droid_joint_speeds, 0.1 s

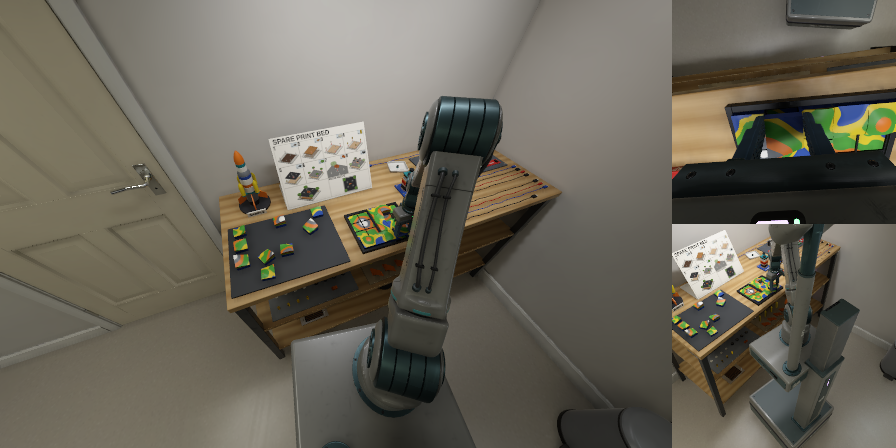R joints 25 35 -3 111 3 34 -38, 479 -219 56, -1 0 -100, -14 99 0, 44. Torso joints 567. Base. Camera 0 135 715, 64 -13 -75, -19 -98 0

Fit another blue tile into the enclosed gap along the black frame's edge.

[0.00, 0.05, 0.01, -0.01, 0.00, -0.03, 0.00, 0.69, 0.000, 0.000, 0.000, 0.00]
